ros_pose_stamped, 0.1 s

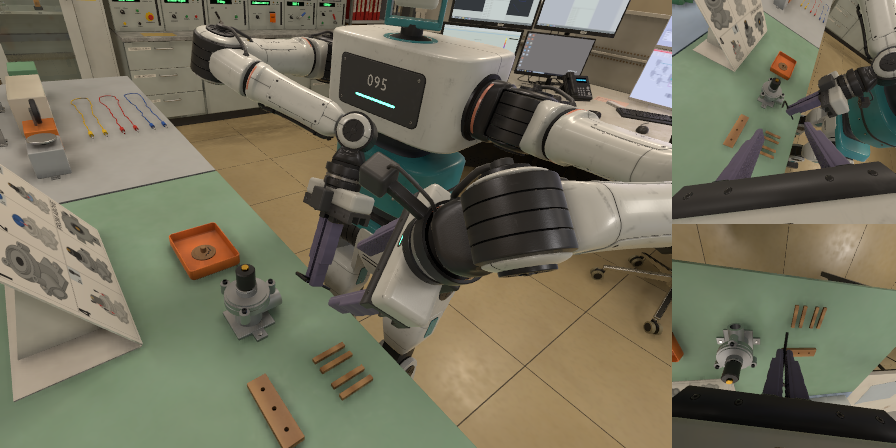R 372 109 157, 42 15 -89, 10 97 21, 5. L 423 240 287, -17 -64 -75, -84 -31 45, 75. Base. Camera 702 468 612, -59 -57 -57, -73 67 8
right_pose: {position: {x: 0.3715, y: 0.1088, z: 0.1566}, orientation: {x: 0.074, y: 0.970, z: 0.095, w: 0.209}}
right_gripper: {position: 0.0047}
left_pose: {position: {x: 0.4226, y: 0.2400, z: 0.2874}, orientation: {x: 0.804, y: -0.479, z: 0.098, w: 0.340}}
left_gripper: {position: 0.0747}
base: {forward: 0.0000, left: 0.0000, turn_left: 0.000}

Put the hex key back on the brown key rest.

right_pose: {position: {x: 0.3700, y: 0.1366, z: 0.1399}, orientation: {x: 0.271, y: 0.943, z: 0.150, w: 0.122}}
right_gripper: {position: 0.0001}
left_pose: {position: {x: 0.4273, y: 0.2883, z: 0.3012}, orientation: {x: 0.808, y: -0.460, z: 0.138, w: 0.341}}
left_gripper: {position: 0.0919}
